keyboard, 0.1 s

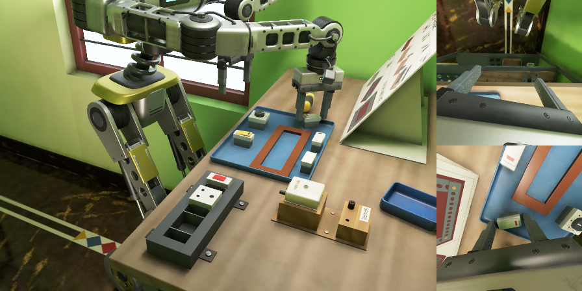R 248 430 885, -1 100 0, -97 -1 -24, 58. L 57 413 1042, 0 100 0, 61 0 79, 110. Camera 470, 1 51 86, 100 -2 0

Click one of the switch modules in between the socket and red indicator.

R> x40
